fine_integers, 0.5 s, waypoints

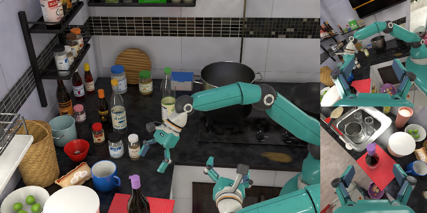R 689 37 336, 49 47 -74, 71 -71 2, 96. L 434 188 483, 0 -100 -7, -93 2 -36, 96. Camera 485 1043 1267, 13 -82 -56, -99 -13 -4
68892,3676,33647,-24942,-10465,-9843,9567,43425,18760,48284,10563,-15333,14334,9600

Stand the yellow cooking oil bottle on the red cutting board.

66118,-15120,35961,-26337,-7215,-12023,9565,43447,18706,48299,10571,-15340,14338,9600
